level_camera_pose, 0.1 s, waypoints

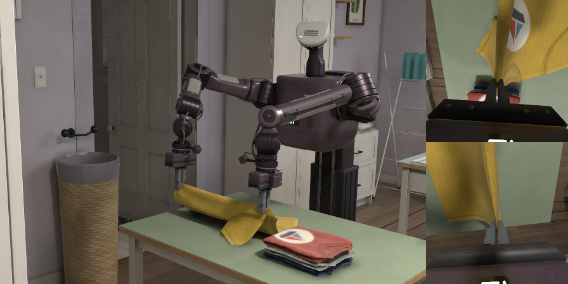R -112 541 2011, -4 100 -4, -70 -6 -71, 4. L 163 541 1742, -4 100 -4, 70 6 71, 4. Base. Camera 1455, 0 19 98, 100 -1 0
R472635753496600496430494429004 L541635686496600496570506571004 B500500500

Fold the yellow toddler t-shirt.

R471629752493600493430490429004 L540629685494600493570510571004
